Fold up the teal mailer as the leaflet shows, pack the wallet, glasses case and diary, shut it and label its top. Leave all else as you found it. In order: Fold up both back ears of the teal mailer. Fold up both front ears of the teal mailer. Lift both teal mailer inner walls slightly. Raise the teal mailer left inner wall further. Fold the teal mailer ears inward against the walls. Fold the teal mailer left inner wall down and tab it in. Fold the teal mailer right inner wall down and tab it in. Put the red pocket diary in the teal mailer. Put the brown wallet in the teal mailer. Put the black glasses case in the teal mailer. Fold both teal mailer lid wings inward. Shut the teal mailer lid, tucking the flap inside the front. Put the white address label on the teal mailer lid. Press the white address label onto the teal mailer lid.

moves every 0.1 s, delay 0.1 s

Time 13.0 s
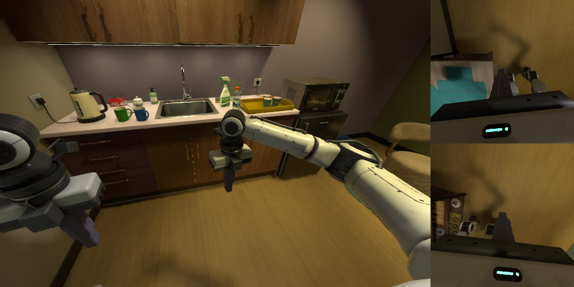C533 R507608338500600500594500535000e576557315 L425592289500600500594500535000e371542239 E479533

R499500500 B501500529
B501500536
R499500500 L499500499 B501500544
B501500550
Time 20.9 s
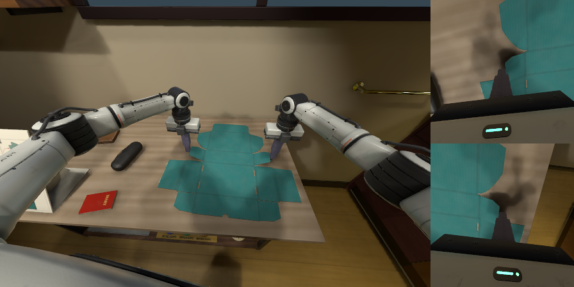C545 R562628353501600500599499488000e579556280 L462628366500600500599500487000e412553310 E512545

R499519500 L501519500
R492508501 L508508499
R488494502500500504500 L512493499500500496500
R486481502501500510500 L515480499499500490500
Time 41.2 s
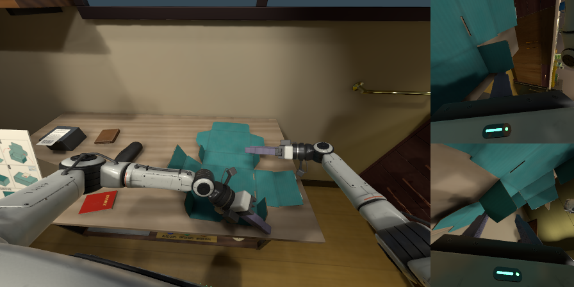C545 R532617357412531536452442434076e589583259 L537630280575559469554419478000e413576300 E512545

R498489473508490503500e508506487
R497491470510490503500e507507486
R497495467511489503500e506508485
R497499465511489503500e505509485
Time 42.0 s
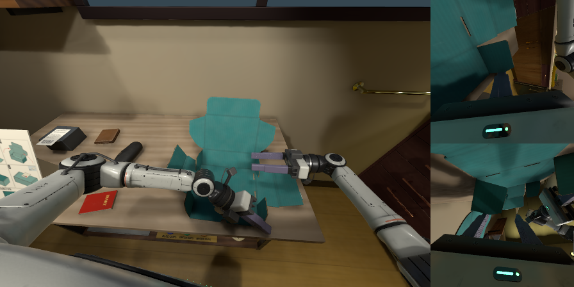C545 R530610333403514518478468408076e595589247 L537630280575559469554419478000e413576300 E512545

R498516483
R499517493
R500516498
R500515500
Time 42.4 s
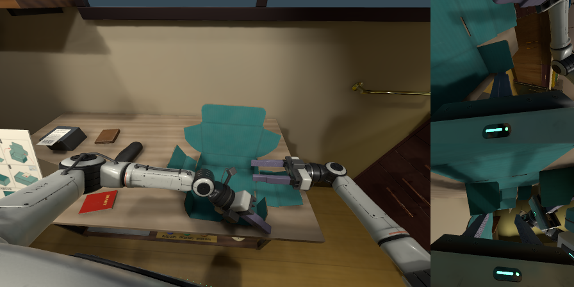C545 R529612326402511515483473405075e595592243 L537630281575559469554419478000e413576301 E512545

hold
hold
hold
L501496508500498500500
L502492511500496500500
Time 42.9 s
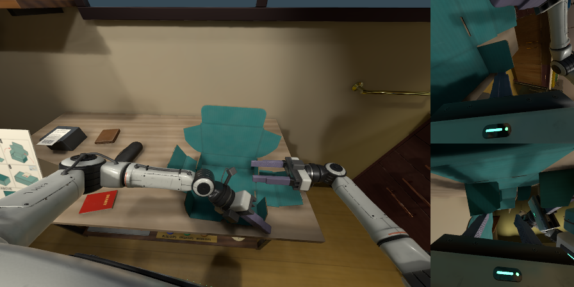C545 R529612326402510514483474405075e595592243 L537630281575559469554419478000e413576301 E512545

L503488513500496500500
L503485513500496500500e499491505
L503484516500494500500e498489506
L504485520500494500500
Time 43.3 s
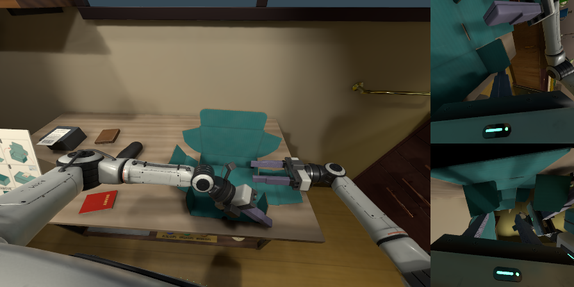C545 R529613326402511514483474405075e595592243 L538624285576559474556419482000e412573303 E512545

L504486524501494499500
L504488527501493499500
L504493529500493500500
L504498530500493500500
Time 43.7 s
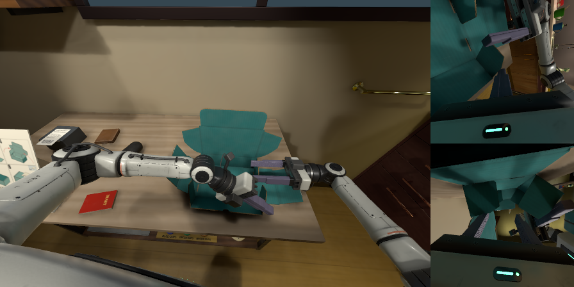C545 R529613326402511514483474405076e595592243 L540618293579558480557419486000e412571304 E512545

L504503530501493500500
R501512499498500499497 L503507528501494501500
R501513498505499498500 L502508518500496501500
R501515497512498497500
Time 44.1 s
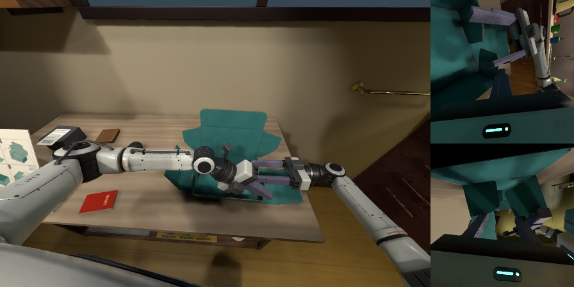C545 R529613326402511514483475405076e595592243 L542617304581558488557419491000e413570305 E512545

R501514496514497497500
R501514496511498497500
R501513497506498497500
hold
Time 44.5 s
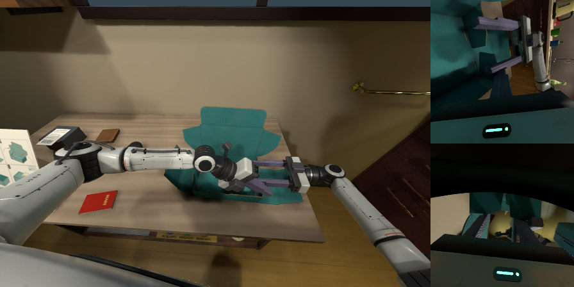C545 R530614326402511514485496401072e594593242 L542617306581558490557418492000e413570304 E512545

L498505498
R500513495
hold
hold
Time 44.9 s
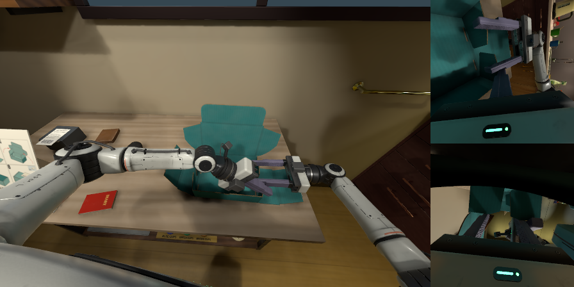C545 R530614326402511514486498401072e594593243 L542617306581558490557418491000e413570304 E512545

L481487501499499502500
L463471505500498503500e466475498
L452470512504496506500
L448481514507494509500
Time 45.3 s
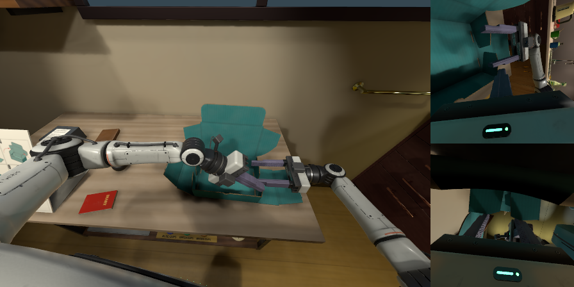C545 R530615326402512514486498401072e594593243 L529608309578562494562422492000e402562303 E512545

L445487517510492511500
R499513496500500499500 L442489519511492513500
L441490519510492513500
L441490519510491513500e468475479
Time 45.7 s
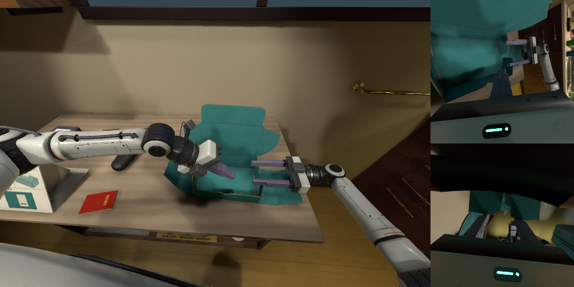C545 R530615325402511514486498401072e594593243 L507603316568573512574433489000e389554298 E512545

L441490521511491513500
L442492523512492513500
L443494528514492511500
L445496532516492510500
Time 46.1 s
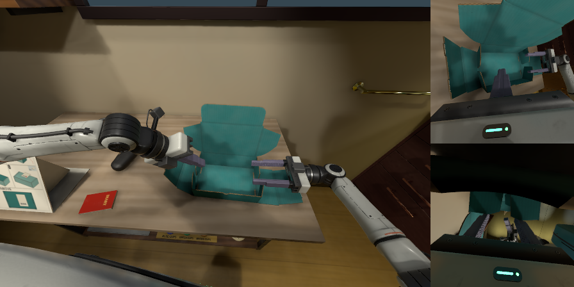C545 R530614326402511514486498401072e594593243 L481598326551579534586450488000e375545288 E512545

L446498534516493510500
L447498536517493509500
L448497537517492509500
L452499534516493508500
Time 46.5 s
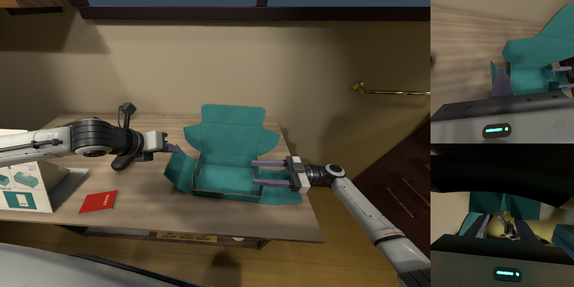C545 R530614326402511514486498401072e594593243 L457597341535573559593465487000e365542274 E512545

L474512521510496505500
L497527506
L508533500
L509531499e508509514
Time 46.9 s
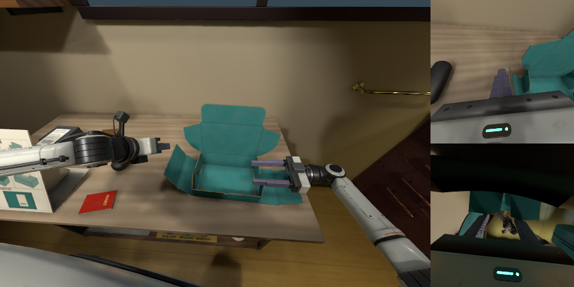C545 R530614325402511514486498401072e594593243 L449604349528567569595472488000e363543270 E512545

L506519499e505505509
hold
hold
hold
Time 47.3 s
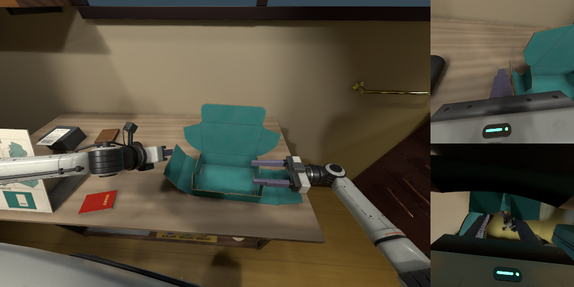C545 R530614326402511514486498401072e594593243 L451611348528567569595472488000e365545273 E512545

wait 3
L501501501
hold
L500501501
hold
hold
L502506501500500494519
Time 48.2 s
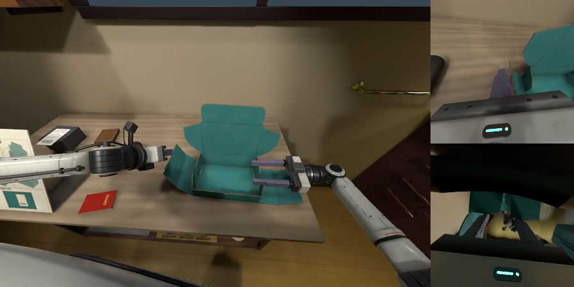C545 R530614326402511514486498401072e594593243 L451611349528567569595472488000e365546273 E512545

L504512501499500488536
L505512501498500486500
L506509501498500486540
L507504500498501486539
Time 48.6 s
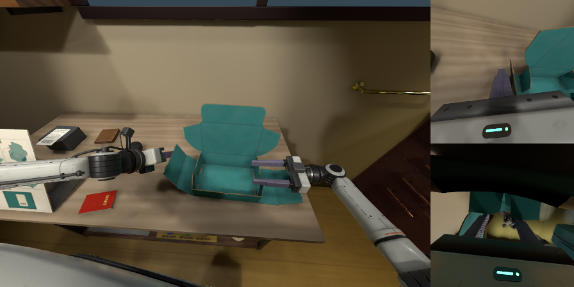C545 R530614325402511514486498401072e594593243 L452614349537563568590458489008e364546271 E512545

L510500499499501486528
L511497499499500486500
L511496499498500487506
L506497500499500492500
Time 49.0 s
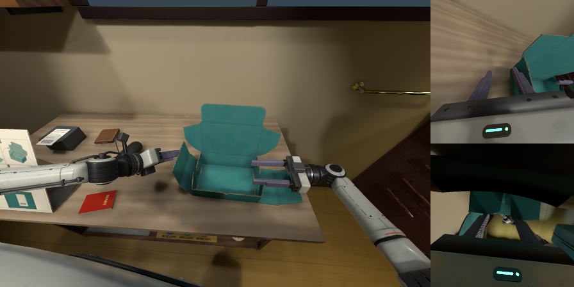C545 R530614325402511514486498401072e594593243 L456615348551555566579440490058e363547268 E512545

R499513497500500499497 L504499500500500496500
R499513498500499499500 L516497499499500495500
R499514499501498498496 L529495498499500493500
R500514500 L534497497
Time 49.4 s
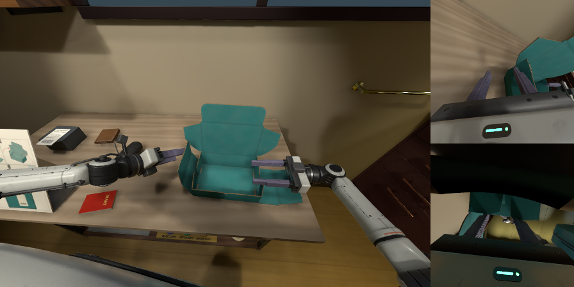C545 R530614326401511513487498401072e594593243 L461613348556551565572431491064e364548269 E512545

R500513500501500499500 L534499497500500498500
L532503497500500500500e515515520
R500514499500500498497 L528507498500500503500e517514521
R500514499500500498500 L523506499501500506500e517512520
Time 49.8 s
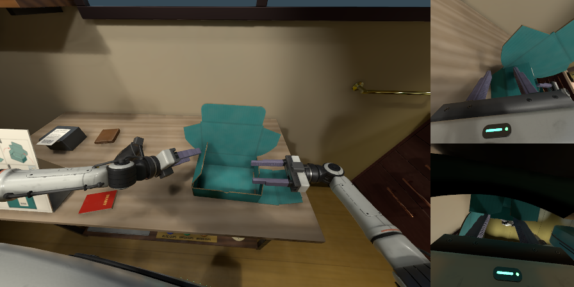C545 R530615326401511513488501401068e593592245 L475613346558548566569428491064e370556277 E512545

R500513499500500499500 L517505498502499508500
R500513499500500499500 L509503499
L503503500500500502500
hold
